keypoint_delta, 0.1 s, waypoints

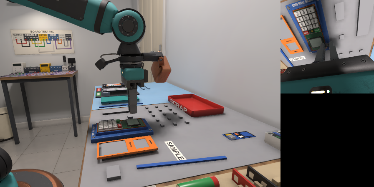R -26 158 467, 0 100 0, -23 0 97, 14. Camera 211, -1 24 97, 100 2 0

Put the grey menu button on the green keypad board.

R465504455499500504500500495
